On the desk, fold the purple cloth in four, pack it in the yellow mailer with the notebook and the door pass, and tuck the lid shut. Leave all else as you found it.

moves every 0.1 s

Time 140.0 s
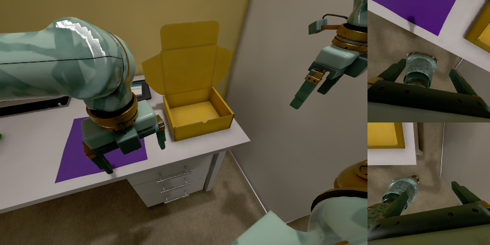C548 R581559326500600501587500549110e615490264 L472573292499600501587500549110e408513259 E470547

hold
R500497499e498494499 L500497499e502491497
R501490498e495483497 L501490499e506475493
R501481498501500500500e495474496 L501481498e509464489
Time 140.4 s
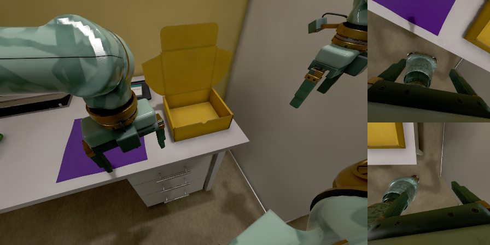C548 R581559327500600501587500549110e614489264 L472573293499600501587500549110e409511259 E470547

R501475498e496470497 L501474498501500500500e510460487
R500474499e497471498 L500473499e509463487
R500477500e499474499 L500477500e508470490
R500480500e500477500 L500480500e507475492
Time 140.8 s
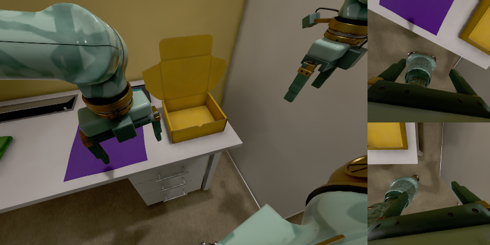C548 R578558331500600501587499549110e610486268 L470572297499600501587500549110e410504258 E470547

R500481500e501479501 L500481499e507476493
R500480500e501479501 L500481499e507477493
R500481500e501479502 L500482500e507478494
R499485500e502480504 L499485501499500500500e506480495
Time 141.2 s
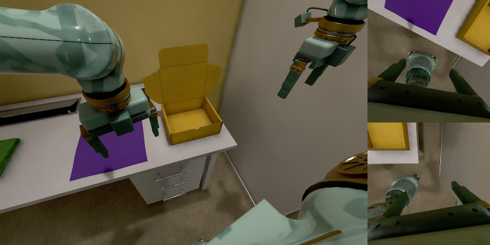C548 R576558335500600501587499549110e608486272 L467572302499600501587500549110e411503258 E470547

R499493501e502487506 Le504488498
R499499501499500500500
hold
hold
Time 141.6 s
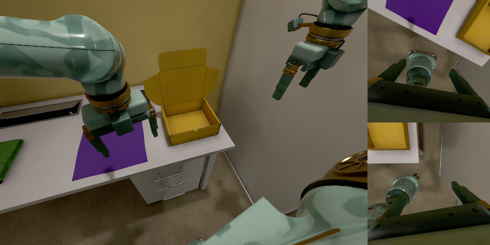C548 R575561337500600500587500549110e608485275 L467575303499600500587500549110e412503259 E470547

hold
R501498499
B501500499
B504501498
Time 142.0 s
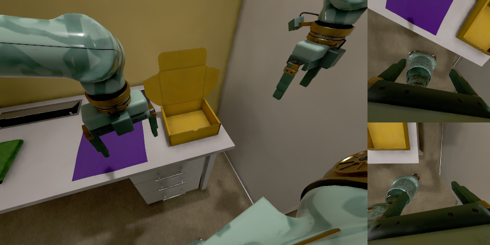C548 R575561337500600500587500549110e608485275 L466575303499600501587500549110e412503259 E470547

B507502495
B511502493
B514503491
B518504489
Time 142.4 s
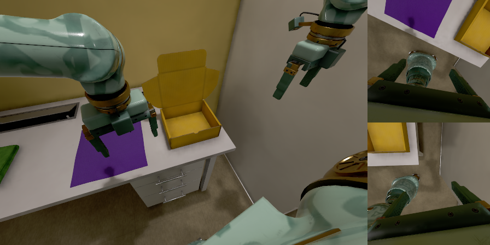C548 R575561337500600500587500549110e608485275 L466575303499600501587500549110e412503258 E470547

B520504488
B522504486
B524505485
B526505484
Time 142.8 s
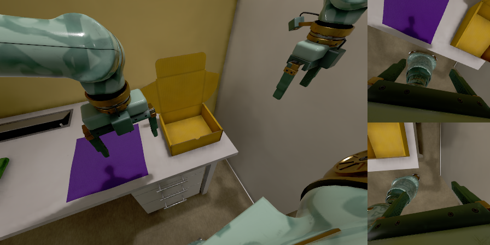C548 R575561337500600500587500549110e608485275 L466574303499600501587500549110e412503257 E470547

B528505483
B528506482
B528506482
B528506482
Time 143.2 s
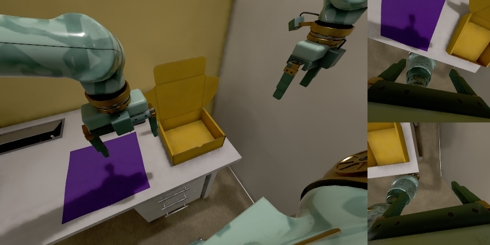C548 R575560337500600500587500549110e608485275 L467574303499600501587500549110e412503257 E470547

B527505483
B526505484
B525505485
B523505486
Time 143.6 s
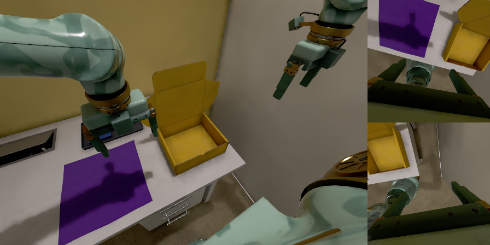C548 R575561337500600500587500549110e608485274 L467575303499600501587500549110e412503257 E470547

B521504487
B518503489
B515503491
B511503493
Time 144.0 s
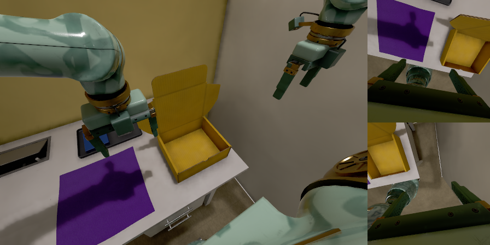C548 R575561337500600500587500549110e608485275 L467575303499600500587500549110e412503258 E470547

B508502494
B505501497
hold
hold
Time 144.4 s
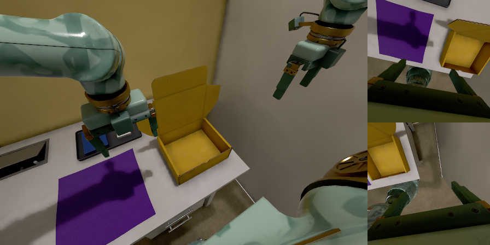C548 R575561337500600500587500549110e608485275 L467575303499600501587500549110e412503259 E470547

hold
E505500
E526501
E555501
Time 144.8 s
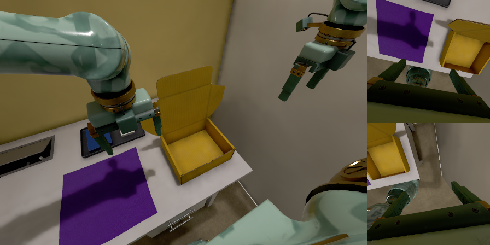C548 R581560332500600500590500544110e610485269 L471574305499600501590500544110e413503264 E474548

E580502
E586502
E570501
hold
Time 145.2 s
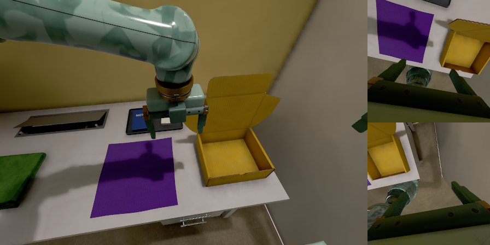C548 R608560303500600500599500515110e616485233 L495574310500600501599500515110e428503288 E491548

hold
hold
hold
hold
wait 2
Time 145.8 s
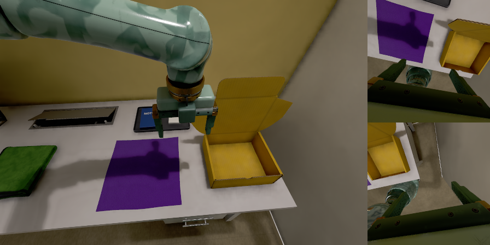C548 R612560295500600500600500508110e616485226 L500574310500600501600500509110e431503293 E495548

R495512502500500500470e510511505 L490505501500500500470
R489526505e517518512 L478512504
R483539509e516519522 L467518507500501500500
R478545511500501500500e513518530 L459521508
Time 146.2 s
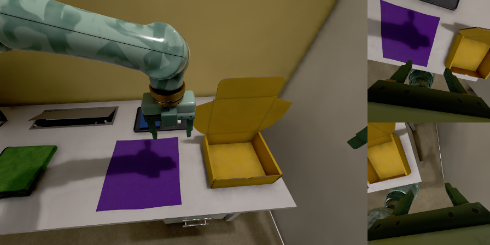C548 R607574299500600500600500508080e622491231 L489580312500600501600500508080e423506293 E495548

R470544510 L457523509499501500500
R466537509 L462522509
R477522505500500501500e511523520 L477514505
Re519533500
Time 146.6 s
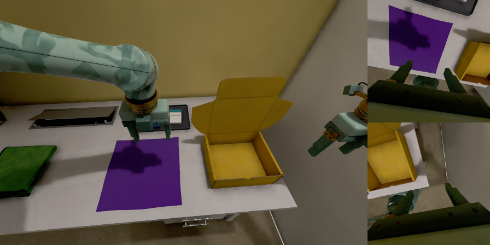C548 R597587302500600499600500507080e626499244 L476588315500600500600500507080e411512291 E495548

Re519536492 L501499499
Re516536494
Re514536496
Re511534498
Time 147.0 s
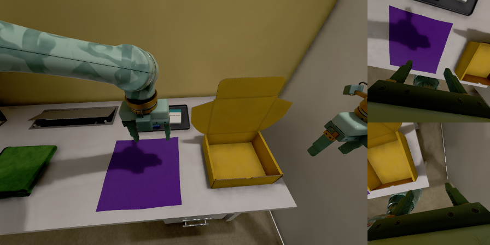C548 R596587302499600500600501507080e633515241 L476588315500600500600500507080e411513292 E495548

Re508531499
Re506528499
Re504523500
Re503518500
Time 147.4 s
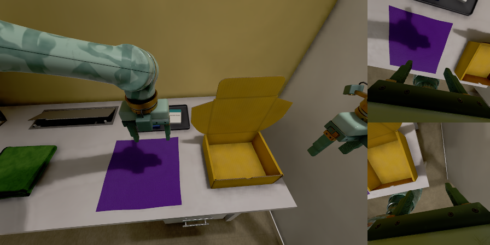C548 R596586302499600500600501507080e636527241 L476588315500600500600500507080e411512292 E495548

Re502514500
Re502513500
hold
R500499500e501507501
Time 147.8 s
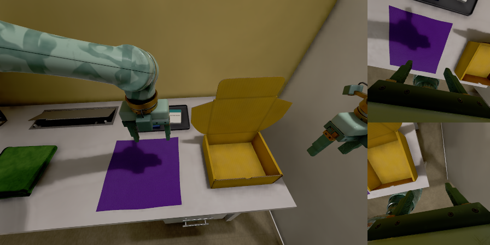C548 R596587302499600499600501507080e637532241 L476588315500600500600500507080e411513292 E495548

Re501508501
hold
hold
hold
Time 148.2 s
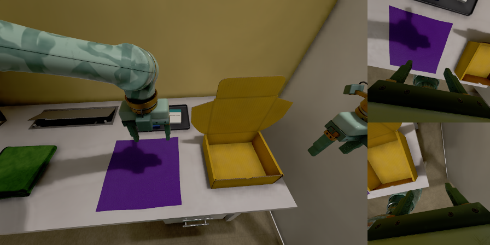C548 R596586302499600499600501507080e637533241 L476587315500600500600500507080e411512292 E495548

R497501500501500500460e501504502 L498501500500500500460
R478507502 L487509506
R456514505500500501500e494519536 L474519512
R444516507e489517547 L467524515
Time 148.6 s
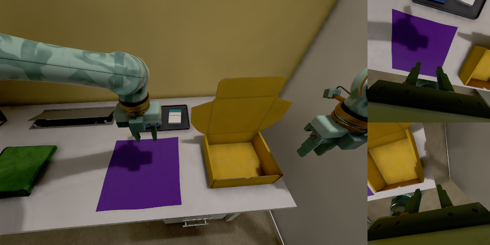C548 R584591304499600500600501507040e635539249 L468594319500600500600500507040e407516291 E495548

R441515507500500501500e483515552 L467525514
R441515505500500502500e479516551 L469524513
R441515502 L472521514
R441511496500500502500 L478518512
